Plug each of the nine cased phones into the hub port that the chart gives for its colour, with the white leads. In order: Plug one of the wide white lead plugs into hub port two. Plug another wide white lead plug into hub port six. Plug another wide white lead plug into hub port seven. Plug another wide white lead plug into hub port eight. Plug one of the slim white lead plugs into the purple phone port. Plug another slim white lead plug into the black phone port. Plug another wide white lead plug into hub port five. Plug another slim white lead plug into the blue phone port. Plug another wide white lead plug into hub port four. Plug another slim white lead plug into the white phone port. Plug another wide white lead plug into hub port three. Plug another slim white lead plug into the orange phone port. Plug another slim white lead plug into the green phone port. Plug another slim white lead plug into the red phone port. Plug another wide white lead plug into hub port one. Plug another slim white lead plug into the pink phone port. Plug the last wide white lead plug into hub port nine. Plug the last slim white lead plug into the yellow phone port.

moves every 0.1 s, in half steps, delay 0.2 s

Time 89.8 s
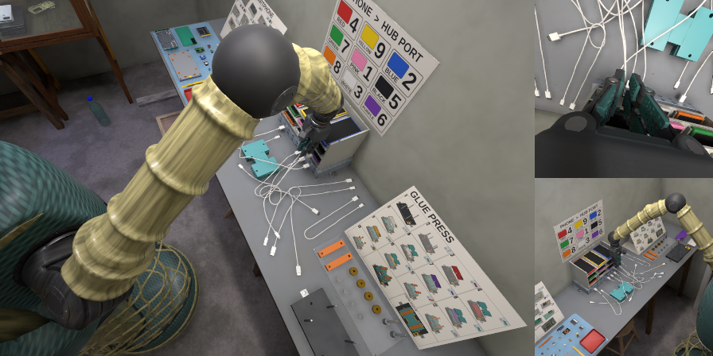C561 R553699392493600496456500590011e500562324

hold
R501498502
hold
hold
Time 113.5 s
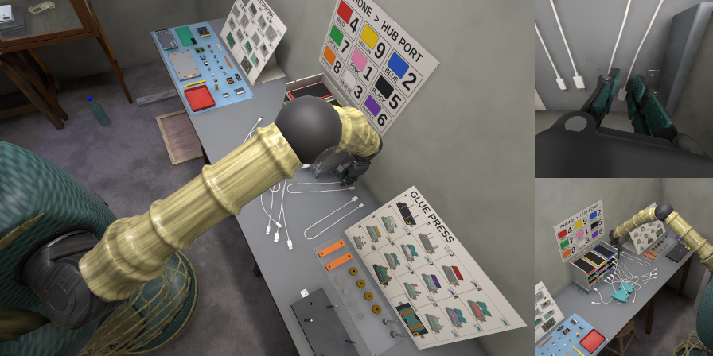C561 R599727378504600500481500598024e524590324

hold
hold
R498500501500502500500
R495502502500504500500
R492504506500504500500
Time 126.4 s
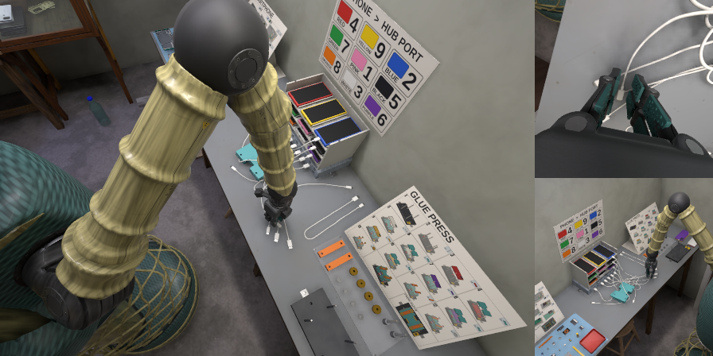C561 R526727335502600497572500569021e489555326

R493506503500492500500
R496508502
R498510501
R500510500
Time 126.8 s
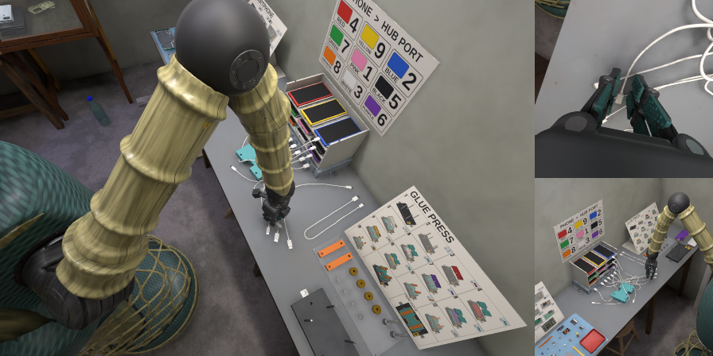C561 R525728336503600498568500573021e490556326

R500510500
R498510501
R498510501
R500508500
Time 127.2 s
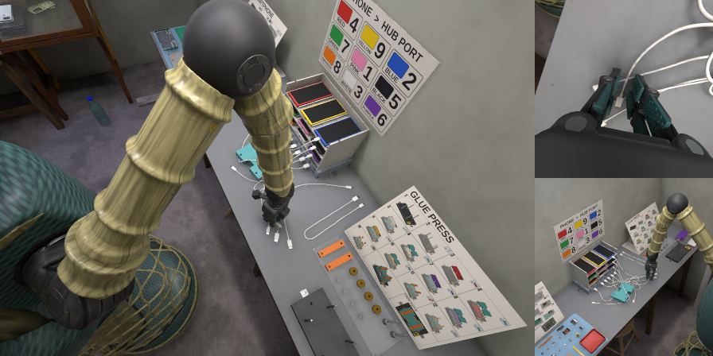C561 R525731336502600498568500573021e491557327

R500508500500500500497
hold
R500508500498500501490
R497506499498500501491
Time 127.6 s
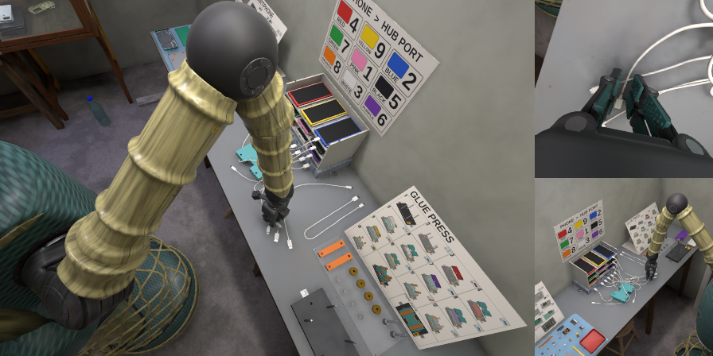C561 R525731336503600498568499573018e493558327

R497506497498500501494
R497506497498500501494
R497506497498500501494
hold
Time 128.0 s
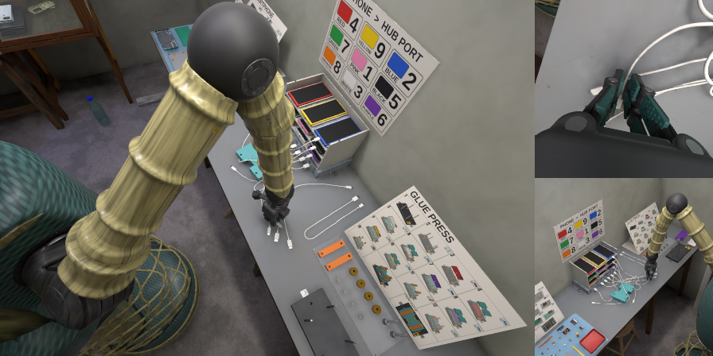C561 R525732336503600498568499573011e493558327

hold
hold
hold
R500500500500500500500
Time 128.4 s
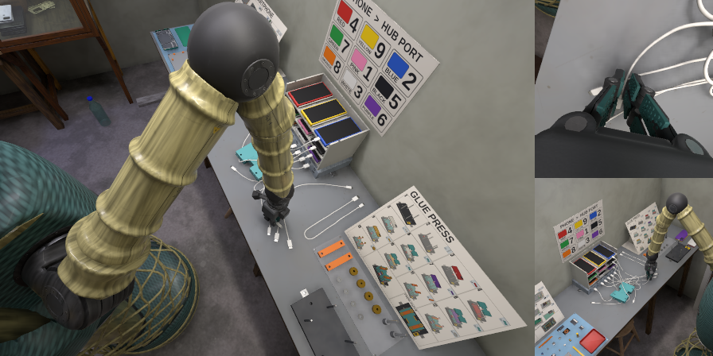C561 R525732336503600499568499573011e493558327

hold
hold
hold
hold
R500500500
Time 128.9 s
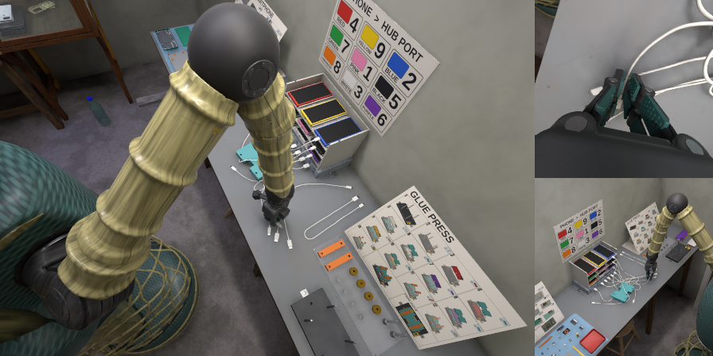C561 R525731336503600499569499573011e493558326

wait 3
R500500500500500500510
R500500500500500500505
hold
hold
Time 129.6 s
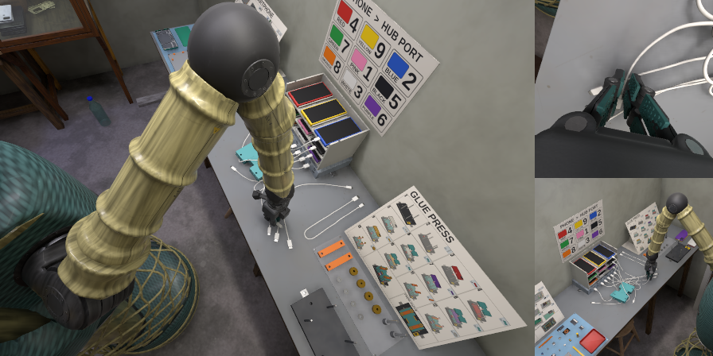C561 R525731336503600499568499573011e493558326

hold
R498502496
R499504494498498501500
R500506496
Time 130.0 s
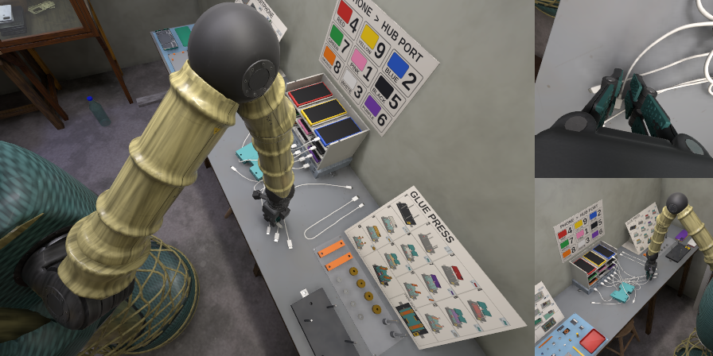C561 R525731336503600499568499573016e493558326

R501506497
R501506497497500499492
R501506497497500499492
R499506498498502501492
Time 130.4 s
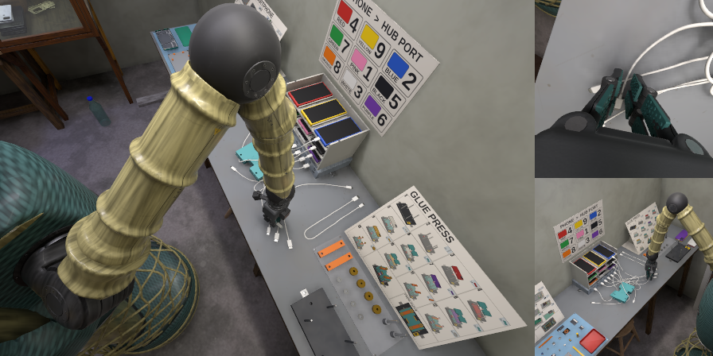C561 R525731336502600499568500574016e494558326

R499506498498502501494
R499506498498500501494
R498506496497500499494
hold
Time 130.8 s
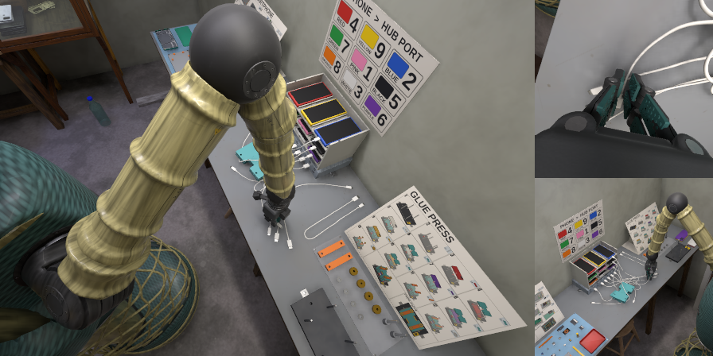C561 R526732336502600499568500573011e493558326

hold
hold
R499486498
R499462498498498501500
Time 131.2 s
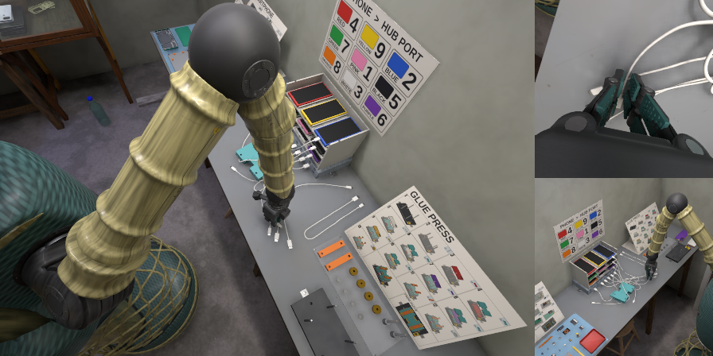C561 R526732336503600498568499573011e493558326

R496426506500496500500
R490400517500492500500
R483396545497478499500
R478408573497464499500
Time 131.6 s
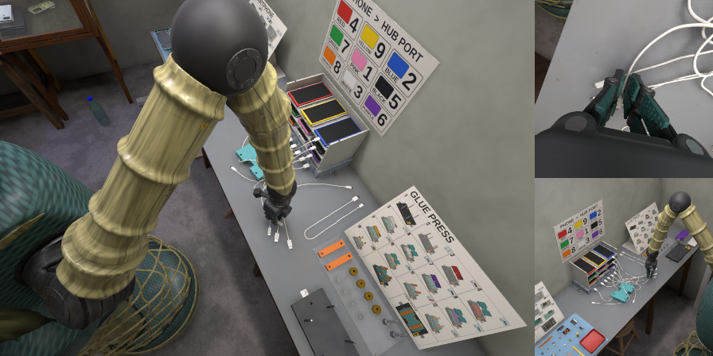C561 R526726335502600498568500574011e486552324

R471428598497452499500
R468448610500446500500
R473466619500442500500
R485482625502438499500
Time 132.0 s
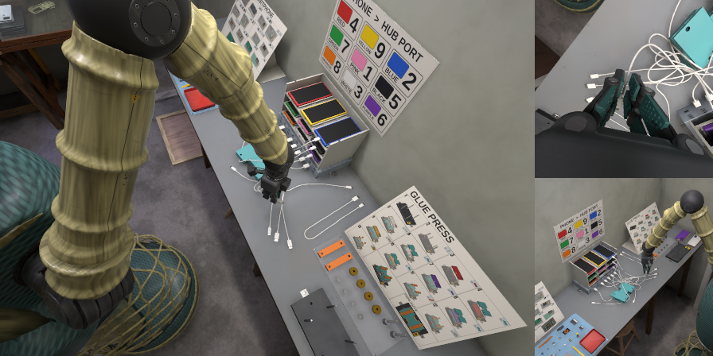C561 R521704350504600497547500588011e465542324

R499504627502438499500
R512522626502438499500e547538536
R523536623501440497500e560550541
R532544617503444497500e568560545
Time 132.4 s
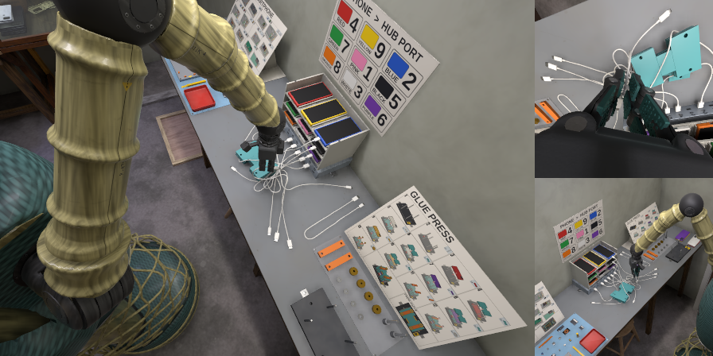C561 R517699376506600499505501600011e462544330

R547546606504454498500e571566543
R563542593504466498500
R570532570502480499500
R567520547502492499500
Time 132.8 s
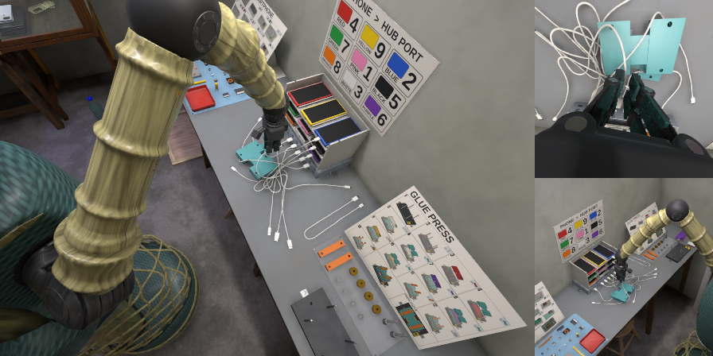C561 R524708401507600501465501594011e475556340

R549510527
R531506515
R514504507
hold
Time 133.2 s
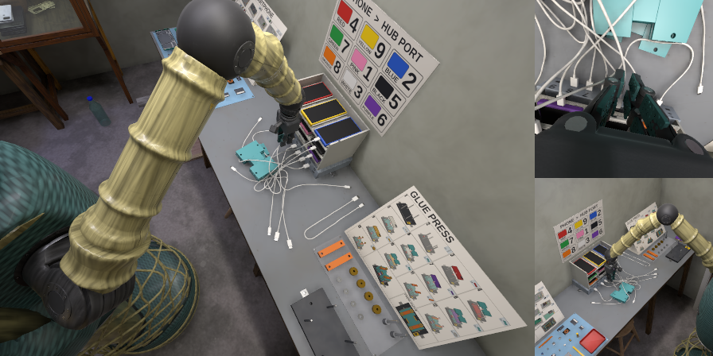C561 R536713411506600502456501590011e486566345

R502500499
hold
R500498500
R498500501500498500500
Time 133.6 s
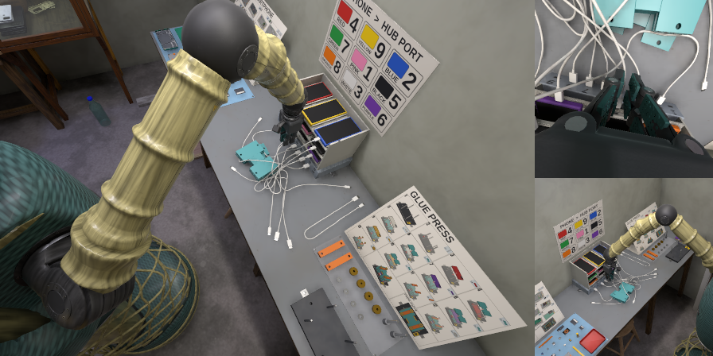C561 R539713413507600503457500590011e487568345

hold
hold
R500498500
R503498503
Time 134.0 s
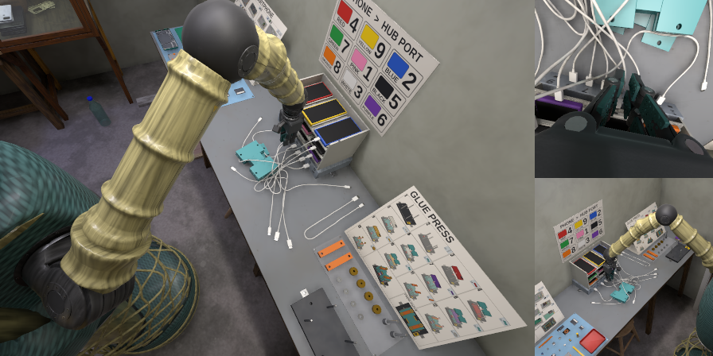C561 R539713413507600503456500590011e487568345

R504498505
R503500503
hold
R503498503
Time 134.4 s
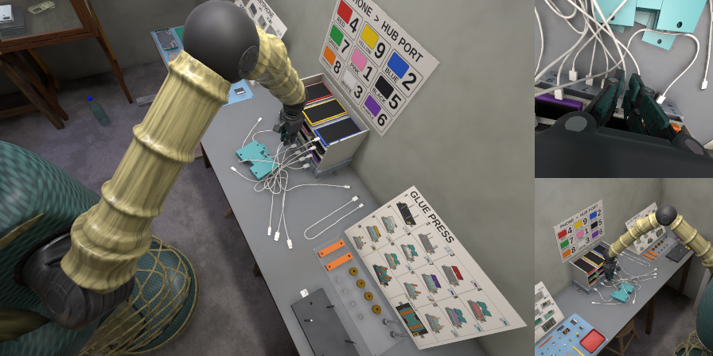C561 R540713413507600503456500590011e487568345

R504498505
R503500503
R503500503
R505498502
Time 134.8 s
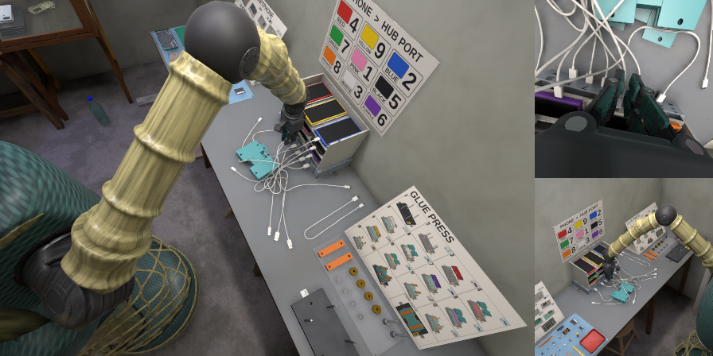C561 R540713414507600503456500590011e487568345

hold
hold
R503500501
R505500502
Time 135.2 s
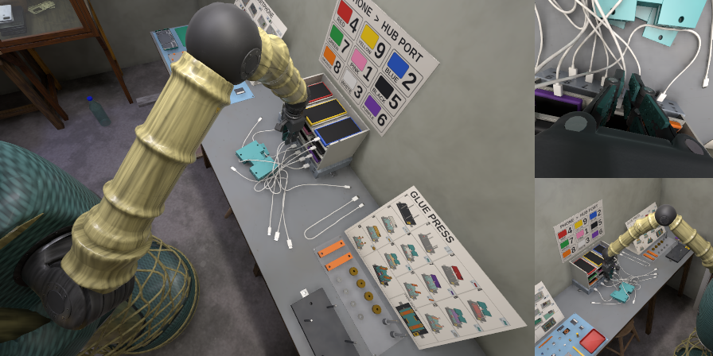C561 R541713414507600503456500590011e488569345

R508500503
R511500504
R514500507
R517500508
R517498508
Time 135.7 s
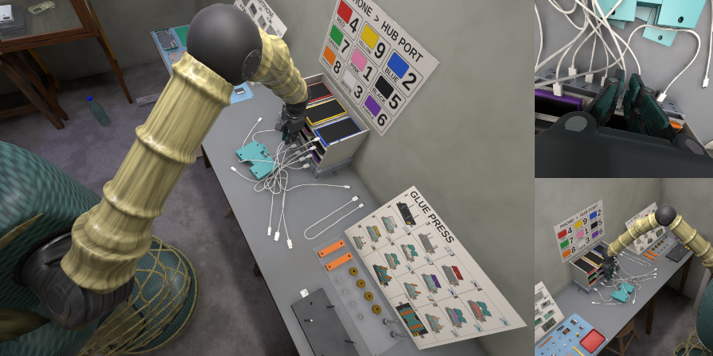C561 R541713414506600502456500590011e489569345

hold
hold
R506498504
hold
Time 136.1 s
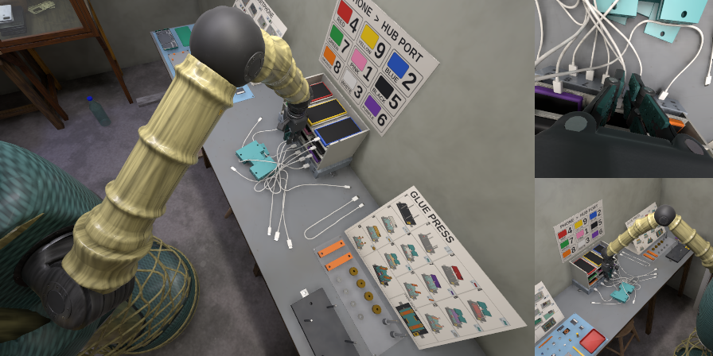C561 R543713415506600502456500590011e489570345

R503498501
R497500499
R495500498
hold
hold
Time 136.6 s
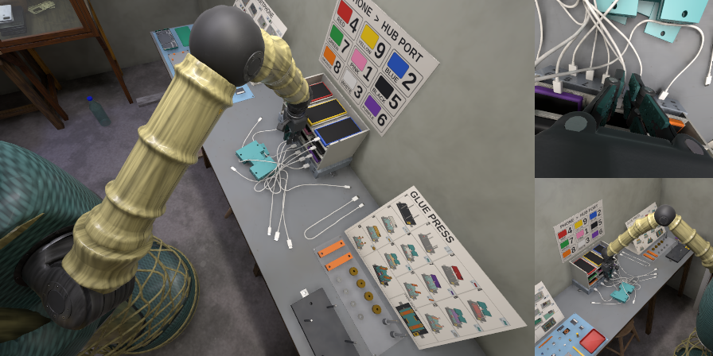C561 R543713415507600503456500590011e489570345

R498498501
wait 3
R499498498500500500510
hold
hold
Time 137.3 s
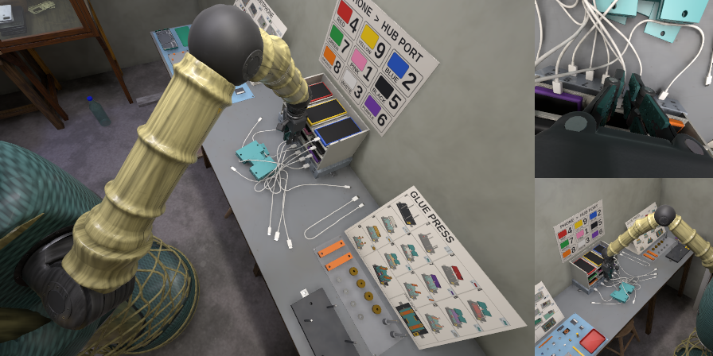C561 R542713415507600503456500590011e488570346

hold
R495496498
R483482490
R467464475500508500500
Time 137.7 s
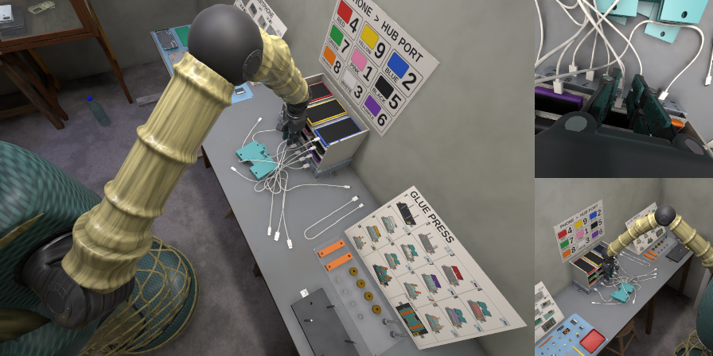C561 R542713415507600503456500590021e489569346

R451450447500522500500
R444450418500538500500
R447464394501554502500
R457480381499566503500
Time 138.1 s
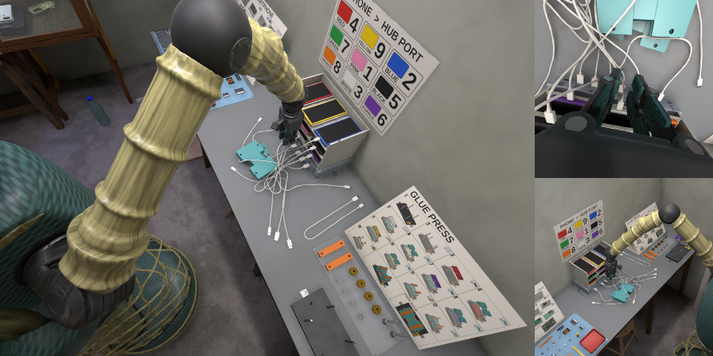C561 R538708411507600503460500592021e482561342

R467492375499572503500
R475500373499574503500
R487510370499576503500
R500520371499576503500
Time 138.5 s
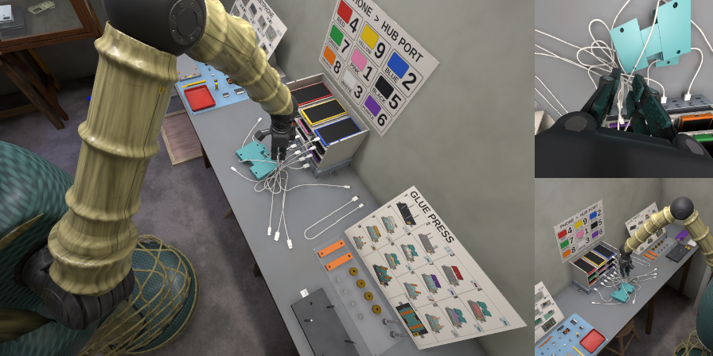C561 R527701384507600500508499600021e468549335

R514530374499574503500
R527538377499572503500
R535544380498570501500
R542548386498568501500
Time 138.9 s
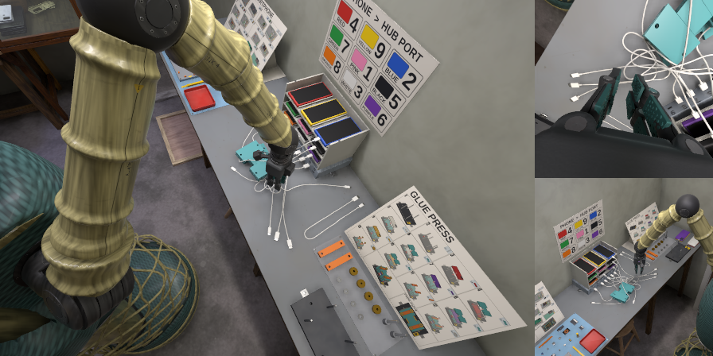C561 R526705357505600498559499580021e466546331

R541550390498564501500
R537554401500558500500
R528558424500544500500
R518556453499528498500
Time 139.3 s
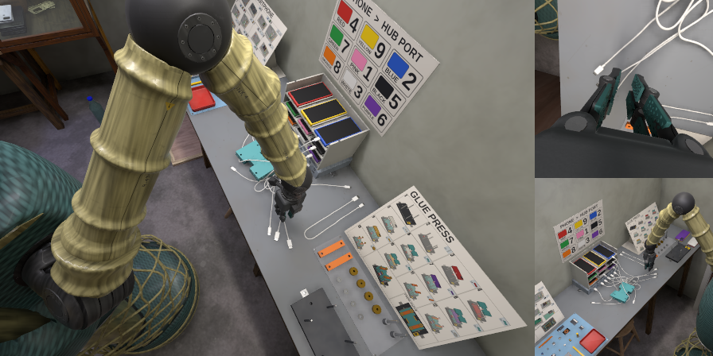C561 R535715332502600496591500541021e480550327

R509542481
R500526496
R498512501500500500500
hold
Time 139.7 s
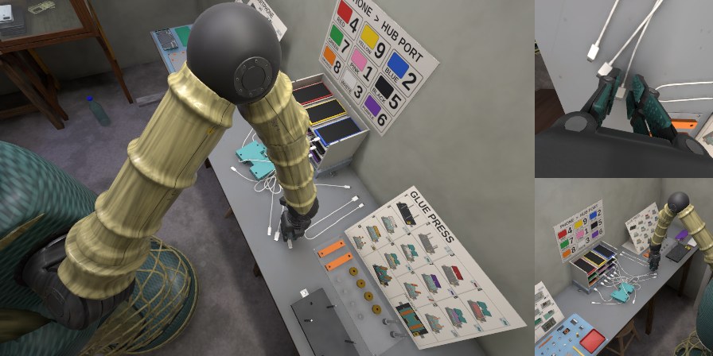C561 R539726321501600496598500519021e493557324

hold
hold
hold
hold
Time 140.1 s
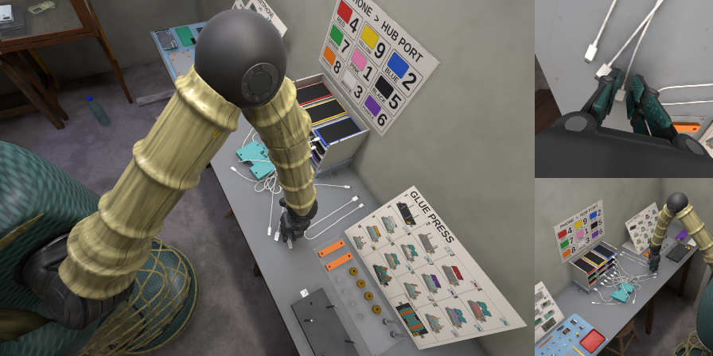C561 R539728321501600496598500519021e495558324

R502502504500502500500
R502506505500504500500
R502508504
R501508502
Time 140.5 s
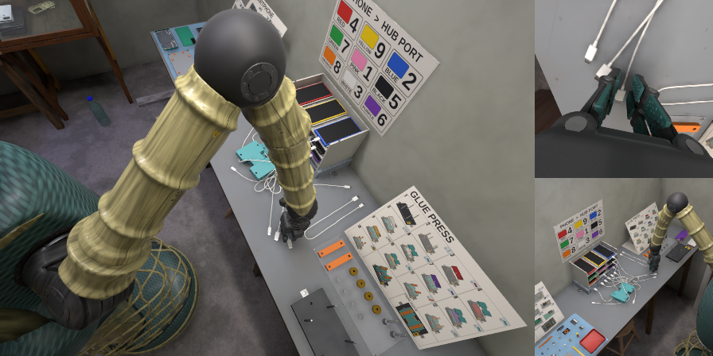C561 R539728321501600496598500519021e495559325

R500508500
R498508501
R498508501
R500508500
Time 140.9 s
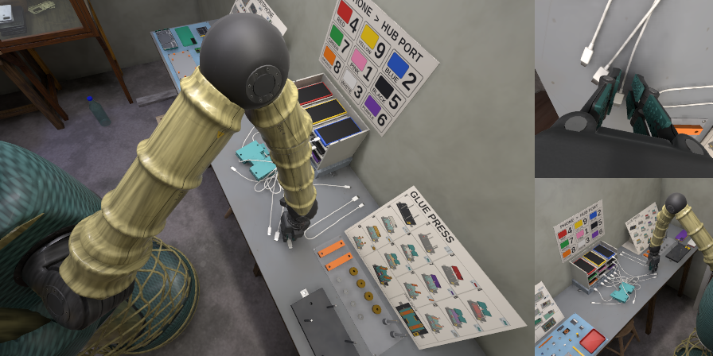C561 R540730321500600496598500518021e496560325

R500508500
R500508500
hold
hold
